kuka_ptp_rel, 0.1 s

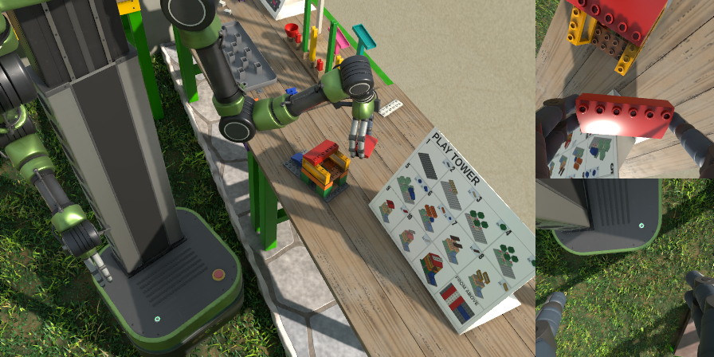R joints 1 -45 112 -1 -107 -1, 72 -222 660, 0 0 -100, 100 0 0, 126, tips 0 -75 146, 12 74 147, -12 74 147. L joints 43 7 121 -22 -108 -114, 396 510 928, 30 -14 -94, -39 88 -25, 90, tips 0 53 145, 12 -54 147, -12 -54 147. Torso joints 602. Base. Camera 934 -284 1942, -47 40 -79, 64 77 0

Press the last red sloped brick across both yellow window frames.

L: PTP_REL {A1 -3.34, A2 -1.75, A3 1.64, A4 -3.10, A5 0.77, A6 -4.27}
L: GRIP(74.4)
